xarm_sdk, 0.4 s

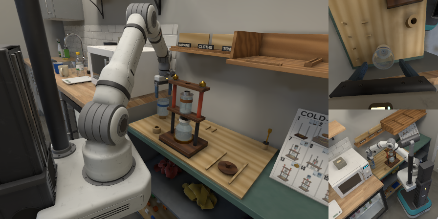R 482 446 173, 0 0 -100, -98 -19 0, 92. Base. Camera -2 -472 520, 43 81 -40, 89 -46 4
arm.set_servo_cartesian([481.7, 445.8, 173.4, -179.9, -0.2, -78.9])
arm.set_gripper_position(711)
base.move(0.0, 0.0, 0.0)

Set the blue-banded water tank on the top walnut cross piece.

arm.set_servo_cartesian([481.0, 446.2, 138.1, -180.0, 0.5, -79.9])
